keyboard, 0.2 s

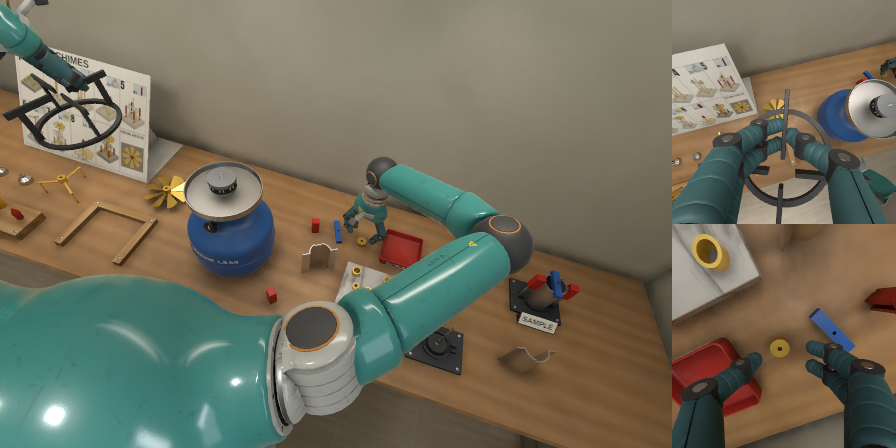R 159 734 547, -1 100 3, -78 -3 62, 48, tips 0 -33 146, 12 32 147, -12 32 147. L -427 374 573, 26 89 39, 82 1 -57, 0, tips 0 8 145, 12 -7 146, -12 -7 146. Camera 1502, 9 79 61, 99 -11 0

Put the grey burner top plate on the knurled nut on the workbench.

R> a9 r43 s2 i6 e1 j2 z22 thumb 0 -3 0 index 0 3 0 middle 0 4 0
